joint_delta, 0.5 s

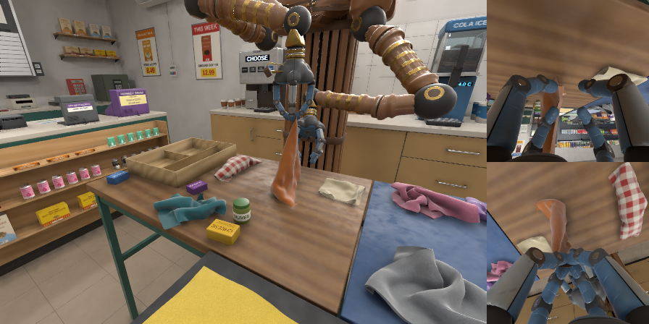R joints 12 101 -104 110 96 -73 -105, 525 107 266, 0 0 -100, -93 -36 0, 4, tips 0 -12 176, 10 -2 175, 2 12 176, -10 3 175. L joints 51 55 -136 141 -3 -112 66, 429 138 91, 62 18 -77, -72 53 -46, 57, tips 0 39 178, 38 0 177, 0 -38 177, -38 0 177. Torso joints 436. Base. Camera 1256 401 391, -77 -53 -36, -56 83 -2

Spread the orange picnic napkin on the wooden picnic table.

R500500500500500500500496t500509495i486502491m498485491r514497491 L469450517458488475507493t500495501i496500502m500504502r502500502 B500500500
